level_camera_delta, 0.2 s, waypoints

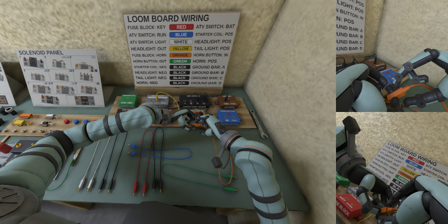R 105 410 300, -46 74 49, -17 -61 77, 10, tips 13 23 104, 13 55 105, 5 36 63. L 103 429 307, 75 47 -47, -56 6 -83, 2, tips 15 -29 90, 16 -47 91, 5 -39 52. Base. Head 14 43. Camera 545, -2 74 67, 100 2 0

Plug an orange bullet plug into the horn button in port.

R499499499500500500495t500504500i501494500m500500500 L500500500500500500499t501492496i501507496m500500500 B500500500
